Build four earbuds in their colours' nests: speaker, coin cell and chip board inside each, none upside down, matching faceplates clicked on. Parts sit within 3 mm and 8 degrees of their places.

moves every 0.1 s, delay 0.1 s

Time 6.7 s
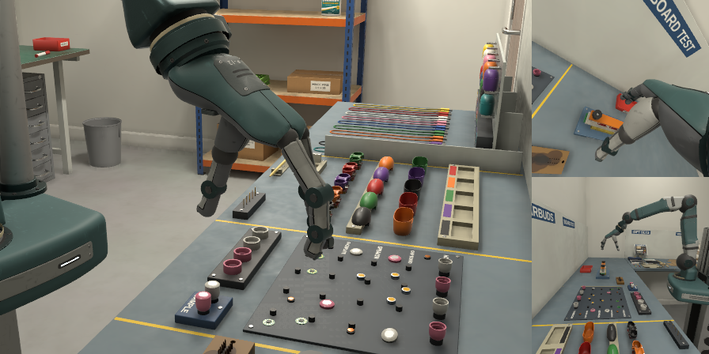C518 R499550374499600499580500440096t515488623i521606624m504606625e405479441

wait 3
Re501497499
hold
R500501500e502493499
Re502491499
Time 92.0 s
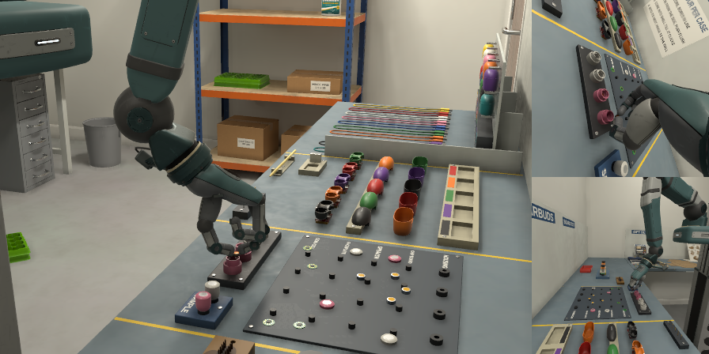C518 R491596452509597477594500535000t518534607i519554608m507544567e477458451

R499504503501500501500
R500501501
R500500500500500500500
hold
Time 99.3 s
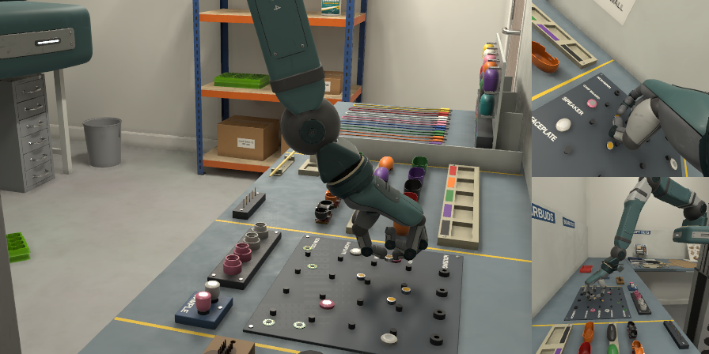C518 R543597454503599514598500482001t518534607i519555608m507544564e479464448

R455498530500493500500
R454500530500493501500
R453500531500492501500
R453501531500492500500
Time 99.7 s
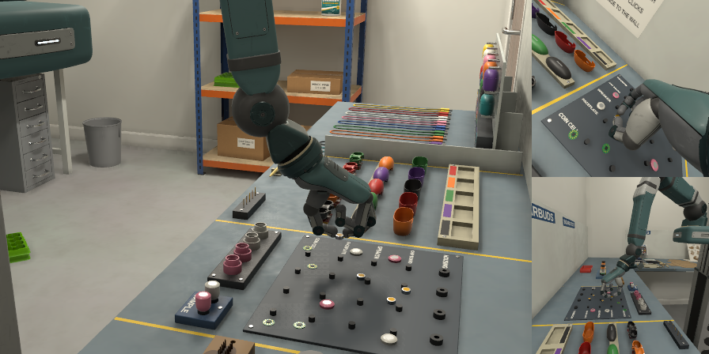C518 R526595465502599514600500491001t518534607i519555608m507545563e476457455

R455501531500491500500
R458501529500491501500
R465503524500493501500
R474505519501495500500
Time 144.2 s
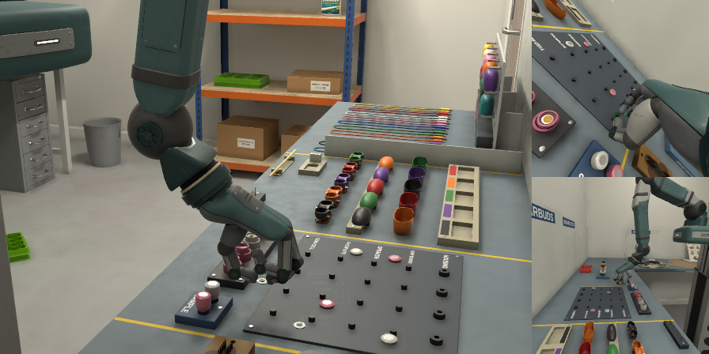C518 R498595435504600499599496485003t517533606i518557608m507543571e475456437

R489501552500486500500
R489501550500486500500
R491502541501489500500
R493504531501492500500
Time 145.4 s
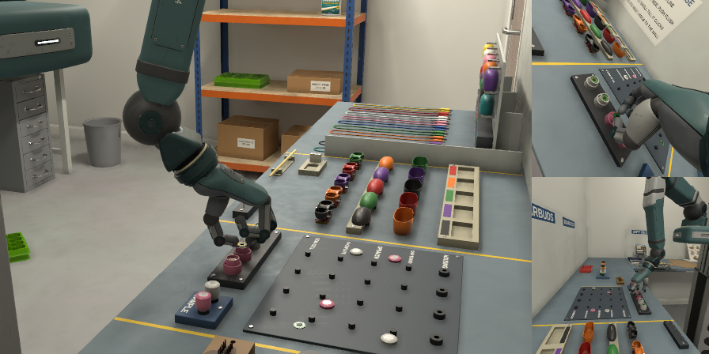C518 R493598463504600500599496512003t518533606i518557608m507543571e477459457

Ri500499500
Ri500499500
Rt500498500i500502500
Rt500495501i500505499
Rt500493501i499509499m500500501
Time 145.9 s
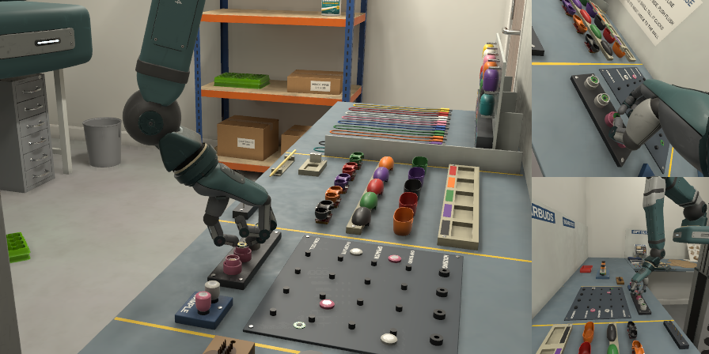C518 R493598463504600500599496512003t517533606i518558609m507543571e477459457

Rt500497500m500500502
Ri499504500m500500503
Ri500501500
hold
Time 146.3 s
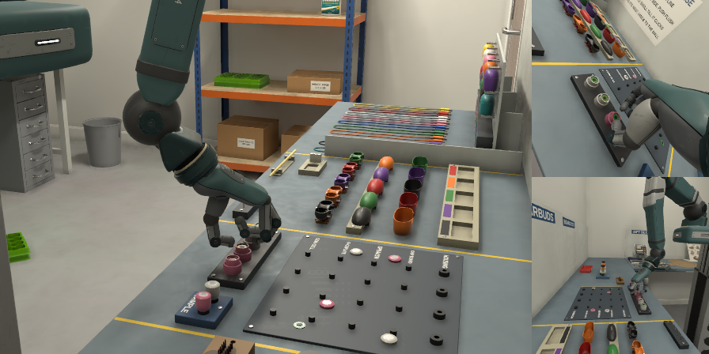C518 R493598463504600500599496512012t517528607i517566608m507543573e477459457

Rm499500501
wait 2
R501495499
R502491496500501500500
R506492486500505500500
R510495474500508500500
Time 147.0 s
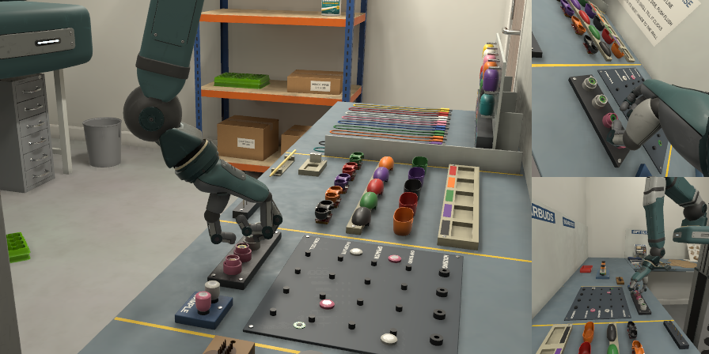C518 R493596462504600500599496511012t518528607i518566608m506543574e476457457

R516497463500511500500
R518499456500512500500
R519500452500513500500
R520500451500513500500
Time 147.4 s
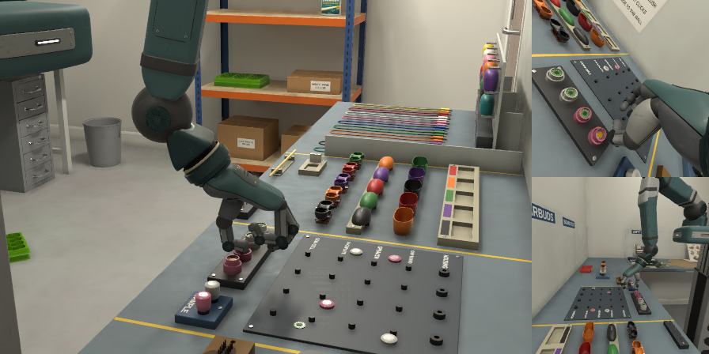C518 R500595446504600500600496494012t518528607i518566608m506543574e476455442

R520500451500512500500
R519501452499511500500
R515506459499509500500
R512511468499506500500
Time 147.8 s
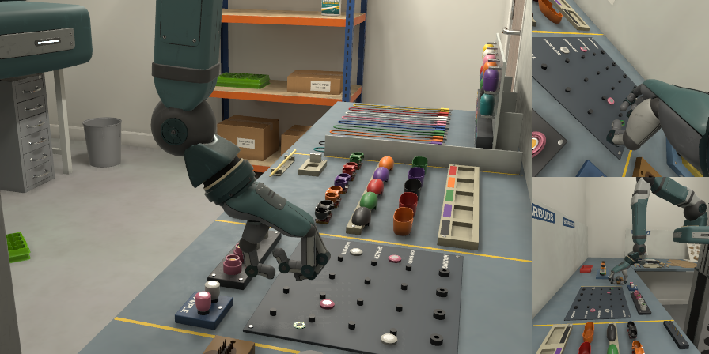C518 R507595429503600500598497479012t517528607i518566608m506543574e474455432

R507514480499504500500
R503513490
R500508497
hold
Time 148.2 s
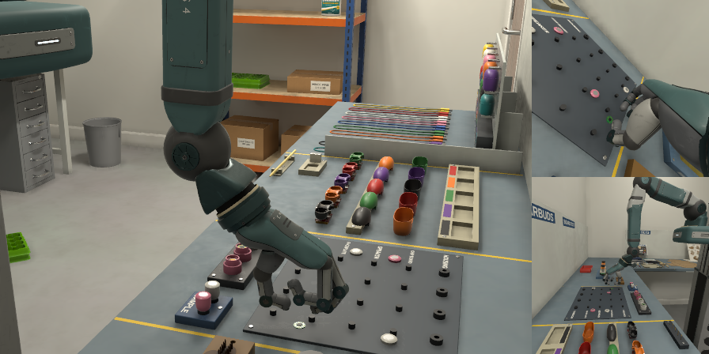C518 R511600420503600499596497473012t517528607i518566608m506543574e475460426

hold
hold
R500503501500500500500
R500507502
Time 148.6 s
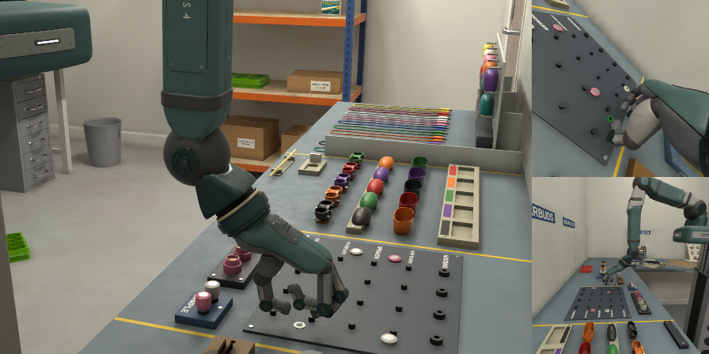C518 R511601419503600499596496473012t517528607i518566608m506543574e475461426

R501509502
R500509502
R500508501
R500506500
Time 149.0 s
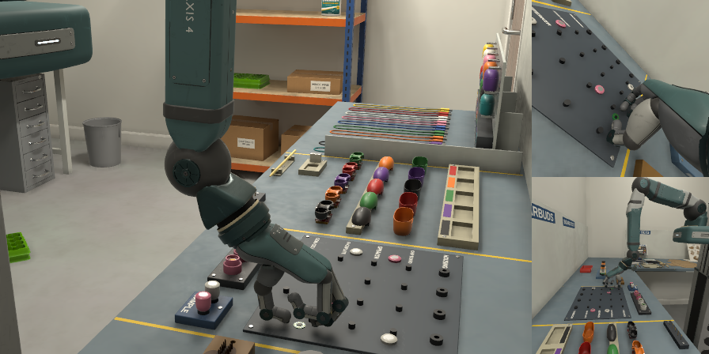C518 R511605420503600499596497473012t517528607i518566608m506543574e476464426

hold
hold
Rt500505500i500495500
hold
Ri500495500
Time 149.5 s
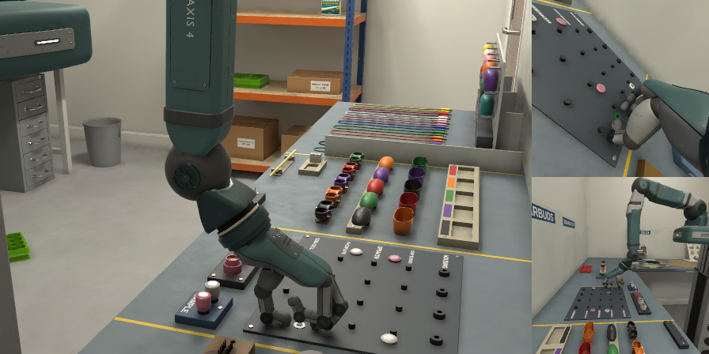C518 R511605420503600499596497473011t518529606i518565608m506543574e476466426

Ri501495500
Ri501495500
Rt500501500i500495500
Rt500503500i500495500
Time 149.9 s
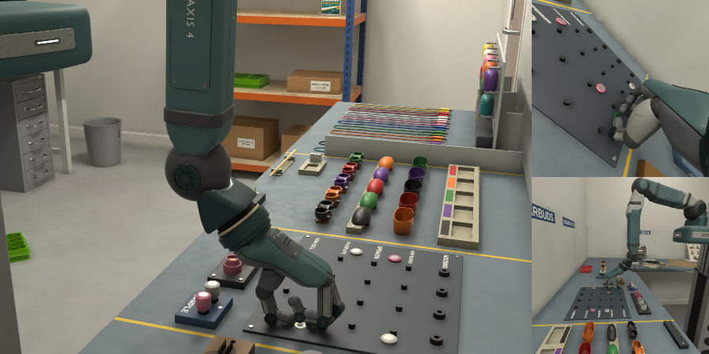C518 R511605420504600499596496473003t518533606i519559608m506543574e476466426

Rt500499500i500499500m500500499
Rt500500499m500500498
Rm500500497
Rt500502500i500498500
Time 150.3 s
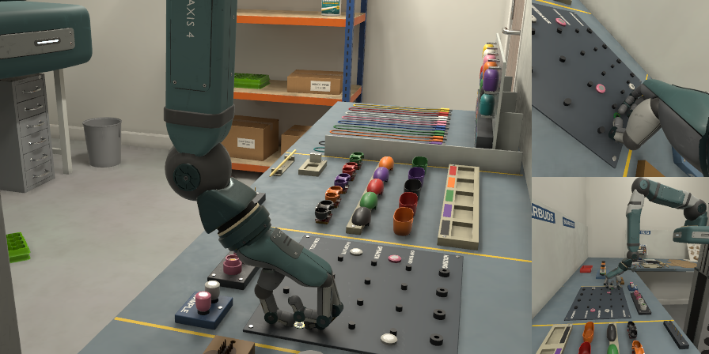C518 R511605420504600499596496473003t517533606i518558608m506543573e476466426

hold
hold
R499496500
R499490501500499500500
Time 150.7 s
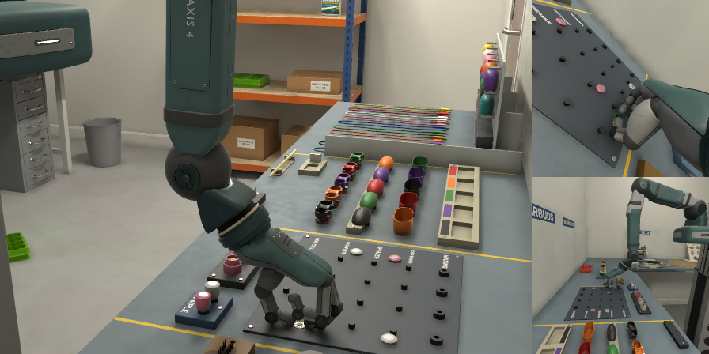C518 R511605420504600499596496473002t517533607i518558608m506543571e476466426

R498481504
R494475509500498500500
R485480522500495500500
R477488534500493500500
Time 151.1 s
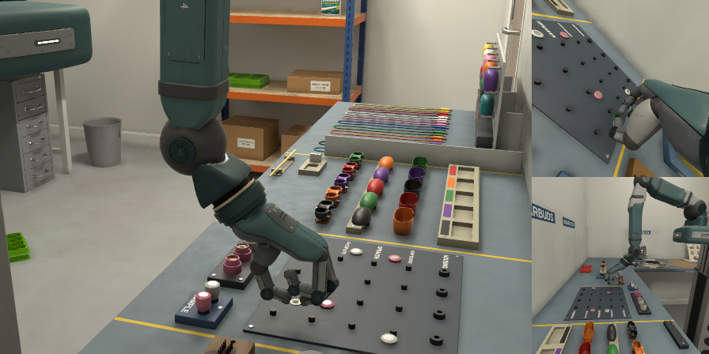C518 R509597423504600499597496475002t517533607i518557609m506543571e475459427

R473495541500491500500
R472499543500490500500
R473501542500490501500
R475501539500490501500
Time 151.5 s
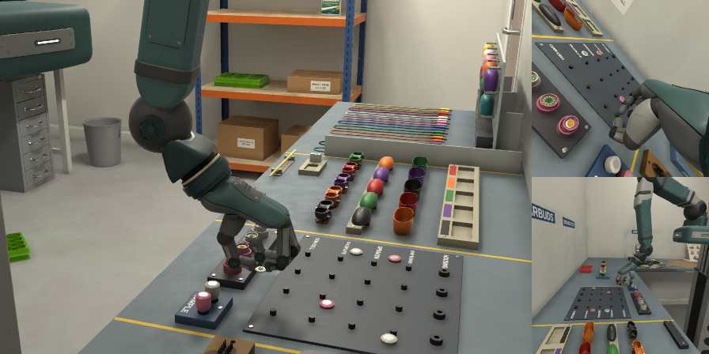C518 R498595440504600499599496489002t517533607i518557609m506543571e475456437

R480503532500491500500
R485505524501494500500
R492506514501497500500
R496506507500498500500
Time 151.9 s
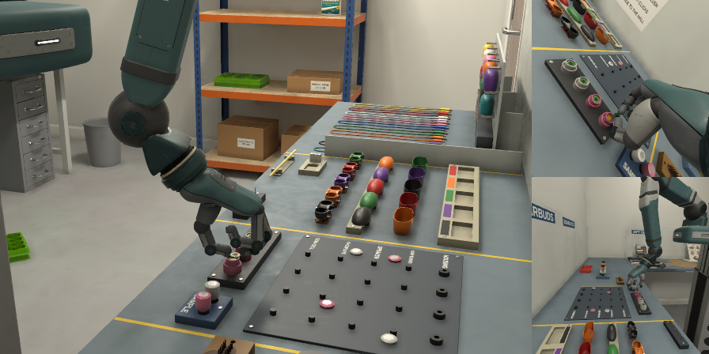C518 R490597452504600500600496500002t517533607i518557609m506543571e477459448

R499504503500499500500
hold
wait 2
Rt500501499i500499499
Rt501500500i500499500
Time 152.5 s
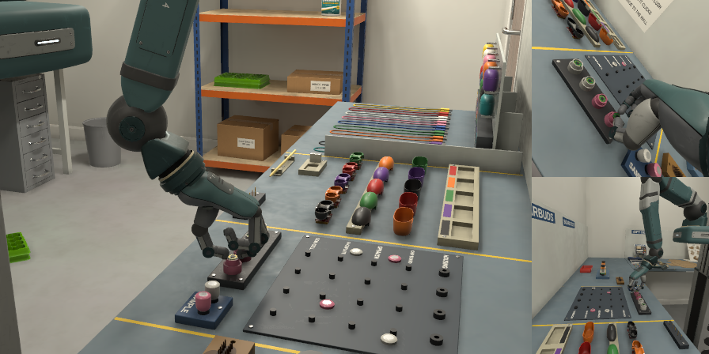C518 R490598453504600500600496501002t517533607i518557609m506543571e478460449

Rt500498500i500502500
Rt500495500i500505500
Rt499494500i499509500m500500501
Rt500497500i499507499m500500502
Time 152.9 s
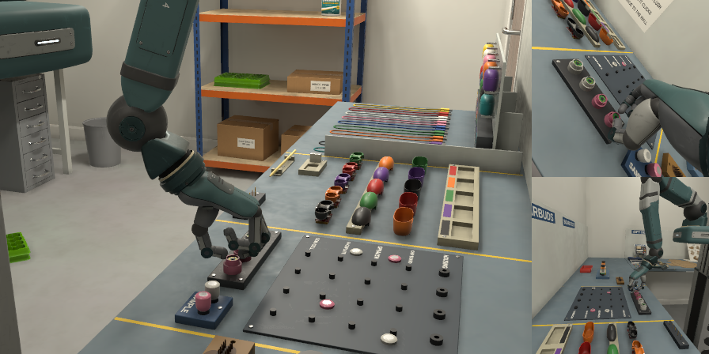C518 R490598453504600500600496501007t517530607i518561609m506543571e478460449

hold
Rm500500502
hold
Ri500499500
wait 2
R501495500t500498500i500502500
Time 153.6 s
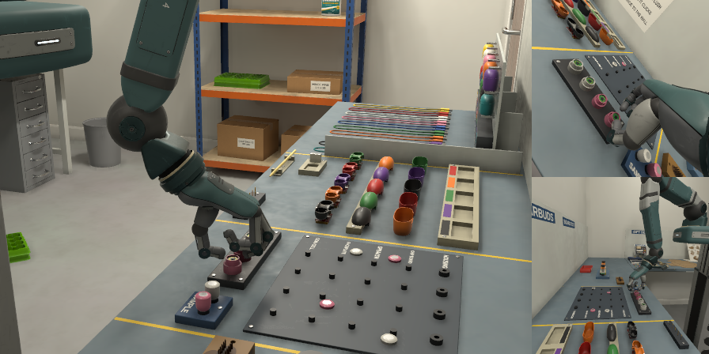C518 R490598453504600500600496501012t518528607i517566608m506543574e478460449

R504491502
R515491506500498500500
R527495511500497500500
R538498515500496501500
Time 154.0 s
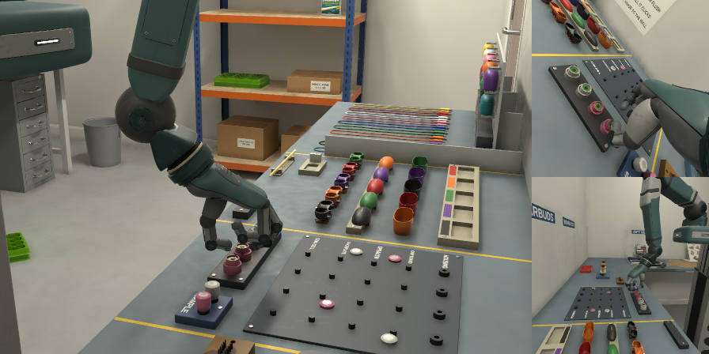C518 R494595454504600500600496503014t518526607i517568608m506543574e477457449

R545499518500496501500
R548499519500496501500
R549499520500496501500
R549499520500496501500
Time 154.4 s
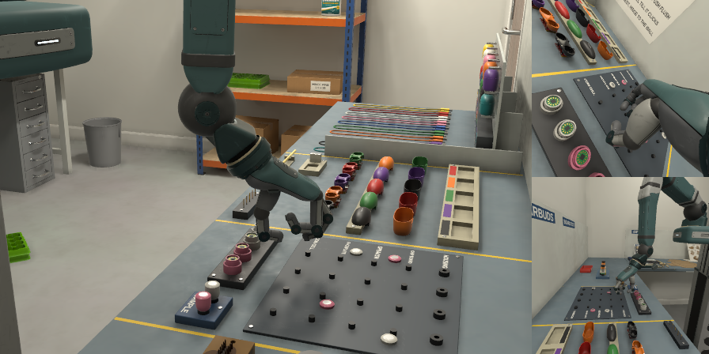C518 R513595461502600500600498508014t518526607i517568608m506543574e476455454

R547501520500497501500
R540505517500498501500
R532510513500498500500
R519514508
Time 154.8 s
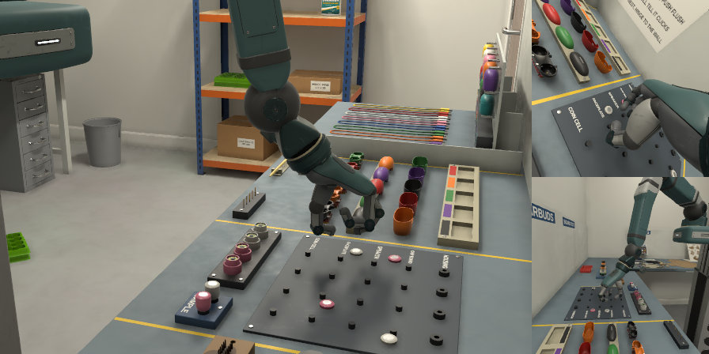C518 R532596469500600500599500513014t518526607i517568608m506543574e477459458

R508514503
R501508501
R500502500
R500500500500500500500
